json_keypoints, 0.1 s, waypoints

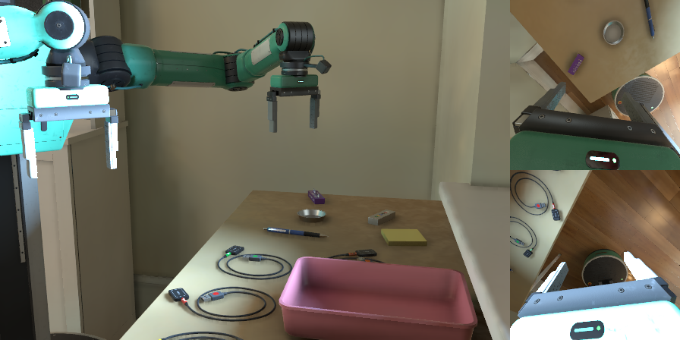R 620 13 209, 0 0 -100, 0 -100 0, 110. L 395 601 198, 0 0 -100, 0 -100 0, 110. Camera 1492 -208 392, -82 52 -22, 54 84 0
{"right": {"points": [620.2, 12.9, 328.6, 620.1, 77.8, 208.6, 620.1, -52.2, 208.6]}, "left": {"points": [395.0, 601.2, 318.4, 395.0, 536.1, 198.5, 395.0, 666.1, 198.4]}}

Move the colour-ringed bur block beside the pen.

{}
